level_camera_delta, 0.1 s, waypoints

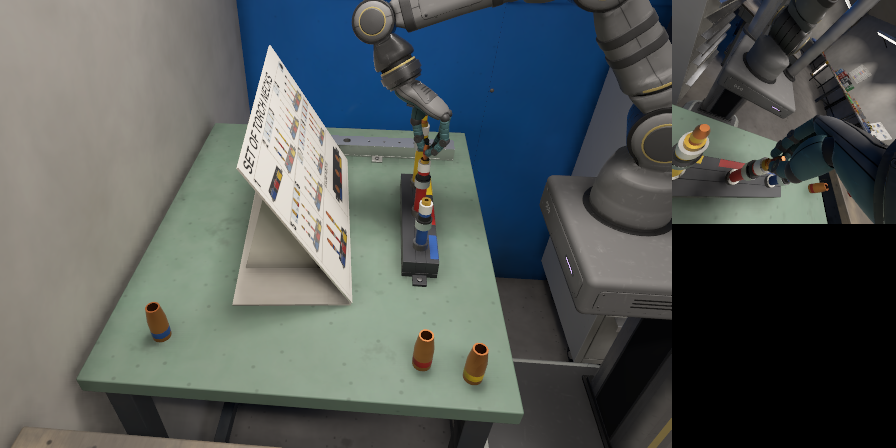R 151 450 736, -1 100 -3, 82 -1 -57, 3, tips 13 30 104, 20 45 106, 5 47 105. Base. Camera 627, 0 64 77, 100 0 0

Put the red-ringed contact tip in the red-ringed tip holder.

R500502500499567500497t500505499i500499500m500497499 B500500500
